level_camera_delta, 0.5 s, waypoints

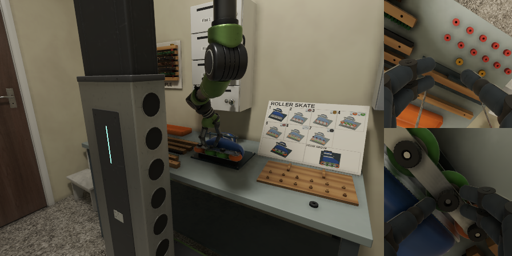R 82 340 948, 0 100 -1, -93 -1 -38, 26, tips 0 -22 146, 12 21 146, -12 20 146. L -423 148 1177, 0 100 0, -98 0 20, 28, tips 0 23 146, 12 -22 146, -12 -22 146. Base. Camera 426, -1 26 97, 100 3 0

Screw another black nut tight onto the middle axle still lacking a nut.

R500502500502392501501t500500500i500500500m500499500 L500500500500500500501t500500500i500500500m500500500
